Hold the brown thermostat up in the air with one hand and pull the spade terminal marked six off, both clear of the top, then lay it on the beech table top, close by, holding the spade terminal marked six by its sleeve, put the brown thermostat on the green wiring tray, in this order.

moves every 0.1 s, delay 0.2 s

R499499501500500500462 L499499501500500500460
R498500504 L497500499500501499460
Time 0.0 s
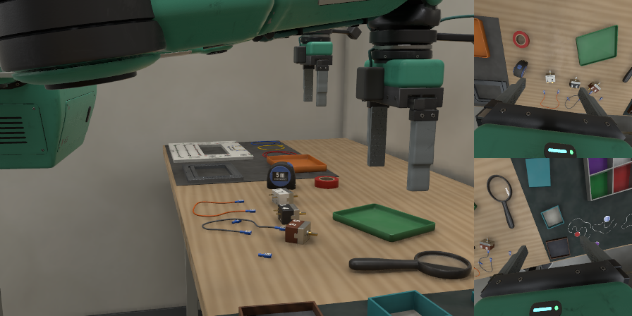C511 R546536388500600500509500400110e475492329 L544528526500600500509500400110e484485596

R498502508500502501500 L494501495500502498460
R496505517500504503500 L489504489499503497460
R495510528501505506500 L485506483499505495460
R493514538502507508500 L479508477499507492472
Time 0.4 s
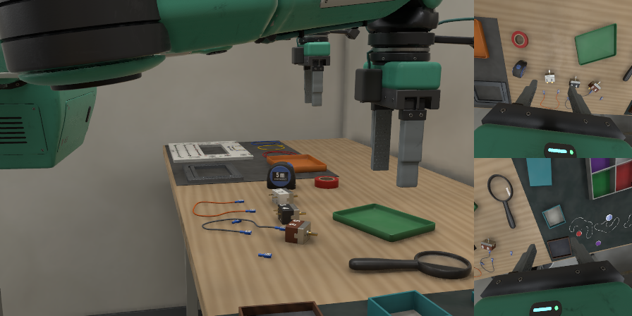C511 R546537390499600500507500400072e476492329 L542528524502600500507500400053e484485596

R492516544502509509500 L476510471498509491500
R492517548502509509500 L473510468498509491500
R492518550502509510500e528508528 L472510468498509490500
R492517550502510510500e527508530 L473511468498510490500
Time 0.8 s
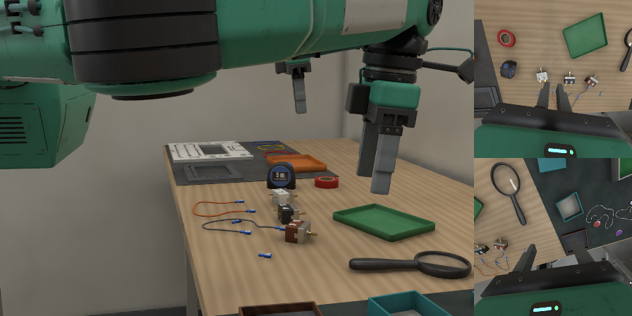C511 R543543406487599503496502400072e485494336 L534532514512599497496498400015e484487597

R492517550502510510500e525510530 L472511468498510490500
R491518550502509509500 L472510467498510491500
R492518549502509509500 L473510467498510491500
R492517549502510509500 L473509467498509490500
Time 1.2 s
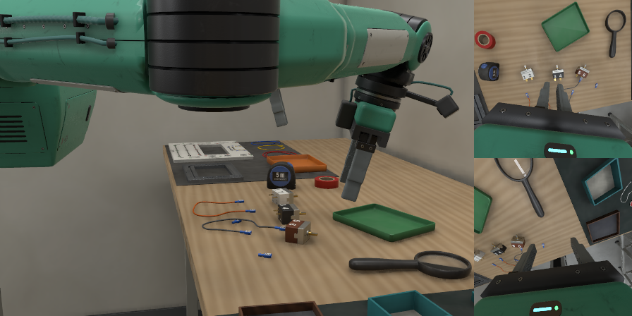C511 R540551427473596508482503402072e496498348 L522537500526596493482497402015e486489594

R491519550502510510500 L472511467498509490500
R490521548502509509500 L473510468498509491500
R490521546502509508500 L475509470498509491500
R490519539502508507500 L478507475498508492500
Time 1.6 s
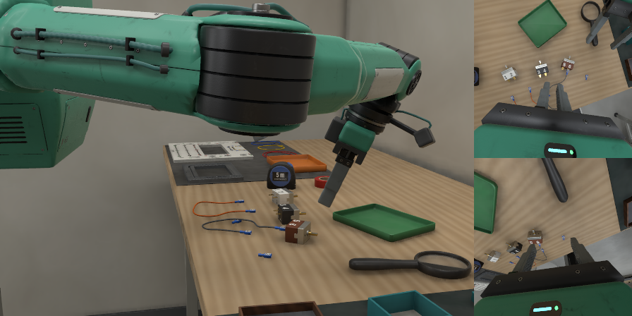C511 R537559447462591515468502405072e504504362 L511541486538591486469498405015e491492587

R491517529501505505500 L482505480498506494500
R494511518501503503500e504507513 L489503488499504497500
R496505508 L495501495
R498501502 L498500499
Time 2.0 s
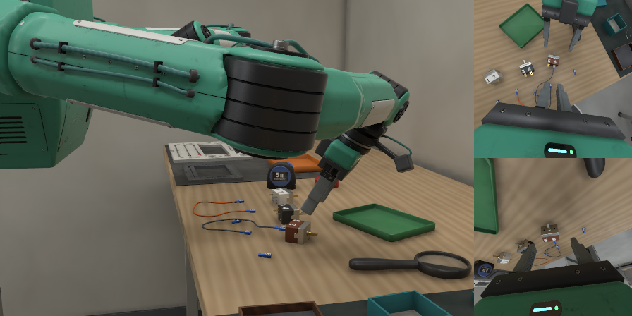C511 R533568463454587520459500409072e509512374 L503544476545587479459500409015e496495577

hold
L498499500
L499499500
hold
hold
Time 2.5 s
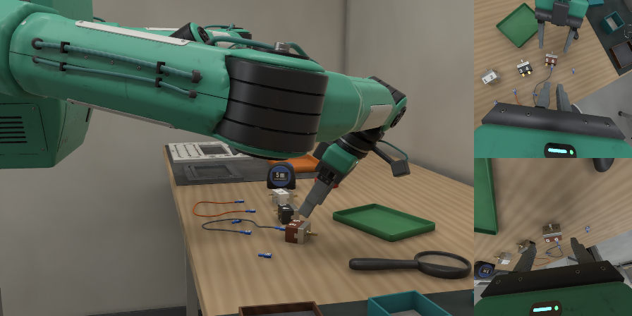C511 R533569463455587521458500409072e509512374 L503545475545587479458500409015e496495577

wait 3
R498498501 L498498500
hold
L498499500
hold
hold
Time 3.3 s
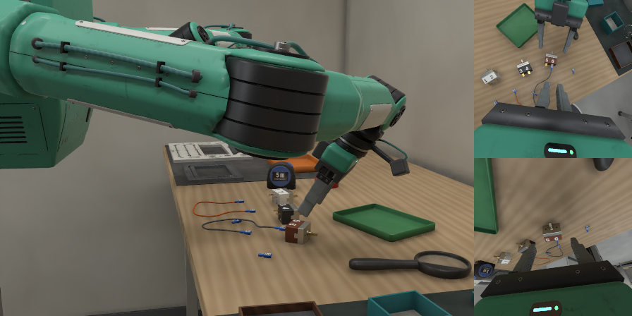C511 R533568463455587521458500409072e509512374 L503544475545587479458500409015e496495577

R498503500
R496508501
R492515503
R490520505
R488524505
